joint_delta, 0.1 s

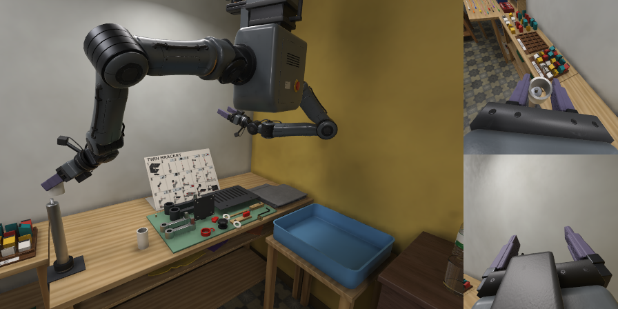R joints -44 20 -10 138 19 20 3, 376 -237 1286, 92 8 39, 6 -100 6, 94. L joints 42 89 -89 107 11 -46 -74, 461 601 1094, 69 47 -55, 56 -83 0, 43. Torso joints 717. Base. Camera -407 881 1394, 53 -81 -26, -83 -55 2

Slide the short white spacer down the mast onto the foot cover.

R499500500500500500500500 L506486510465473512518494 B500500500
